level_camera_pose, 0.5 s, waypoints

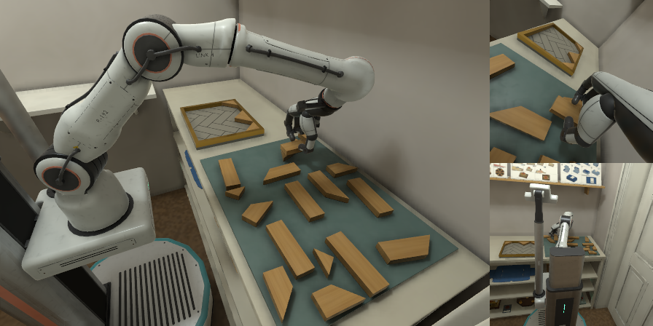R 175 416 635, 0 100 0, -34 0 94, 21, tips 24 37 155, 24 96 157, 9 64 89, -14 61 80, -32 59 73. Base. Camera 1326, 0 61 79, 100 0 0
R544604409500600500466500594021t500500500i500500500m500500500r500500500l500500500 B500500500

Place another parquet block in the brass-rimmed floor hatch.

R544604409500600500466500594006t501514495i502486494r500500499l501500500 B502524500
